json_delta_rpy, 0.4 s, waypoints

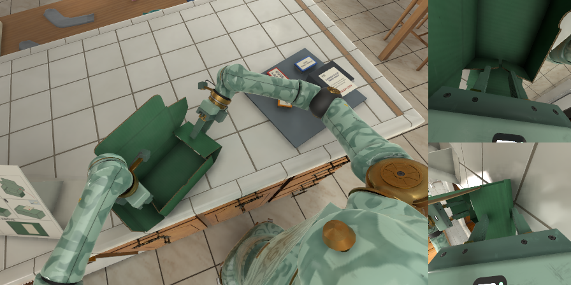R 537 -114 997, 1 76 -65, 10 -65 -75, 51. L 506 141 1004, 2 -1 -100, -100 -6 -2, 40. Base. Camera 236 64 1648, 33 -27 -91, -71 -71 -5

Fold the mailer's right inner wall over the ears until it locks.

{"right": {"position": {"x": -0.5, "y": 27.1, "z": 9.5}, "rotation": {"roll": -18.3, "pitch": -12.5, "yaw": -1.4}, "grip": 0.45}, "left": {"position": {"x": 0.7, "y": 0.2, "z": -8.1}, "rotation": {"roll": 0.3, "pitch": 0.5, "yaw": 0.0}}, "base": {"forward": 0.0, "left": 0.1, "turn_left": 0.0}}
